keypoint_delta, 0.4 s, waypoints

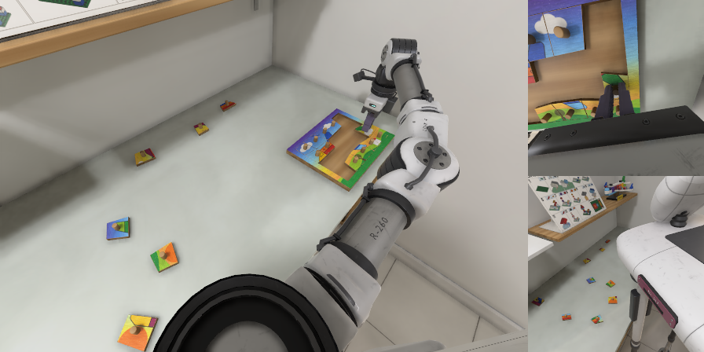R 332 474 594, 0 100 0, 62 0 78, 11. Base. Camera 506, 0 77 63, 100 0 0

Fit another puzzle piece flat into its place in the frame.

R501499500490501489508501511 B499500500
